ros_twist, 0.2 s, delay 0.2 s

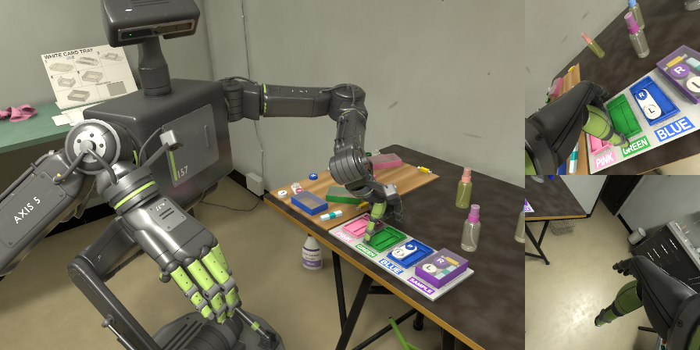R 381 -328 248, 0 0 -100, 100 0 0, 96, tips 15 -12 123, 21 106 124, 4 106 125, -13 107 122, -28 104 102. L 476 211 40, 1 -1 -100, -42 -91 0, 66, tips 15 8 124, 15 -102 125, 6 -43 74, -10 -40 66, -21 -39 60. Base. Camera 709 -628 620, -51 74 -44, 84 53 -8

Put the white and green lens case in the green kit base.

right_twist: {linear: {x: 0.000, y: -0.002, z: 0.000}, angular: {x: 0.00, y: 0.00, z: 0.00}}
right_gripper: {position: 0.096}
right_thumb: {thumb_x: 0.000, thumb_y: 0.000, thumb_z: 0.000}
right_index: {index_x: 0.000, index_y: 0.000, index_z: 0.000}
right_middle: {middle_x: 0.000, middle_y: 0.000, middle_z: 0.000}
right_ring: {ring_x: 0.000, ring_y: 0.000, ring_z: 0.000}
right_little: {little_x: 0.000, little_y: 0.000, little_z: 0.000}
left_twist: {linear: {x: -0.040, y: 0.099, z: 0.077}, angular: {x: 0.00, y: 0.00, z: 0.00}}
left_gripper: {position: 0.048}
left_thumb: {thumb_x: 0.001, thumb_y: 0.009, thumb_z: 0.008}
left_index: {index_x: 0.000, index_y: 0.001, index_z: 0.008}
left_middle: {middle_x: 0.000, middle_y: 0.000, middle_z: 0.000}
left_ring: {ring_x: 0.000, ring_y: 0.000, ring_z: 0.000}
left_little: {little_x: 0.000, little_y: 0.000, little_z: 0.000}
cmd_vel: {linear: {x: 0.000, y: 0.000}, angular: {z: 0.00}}
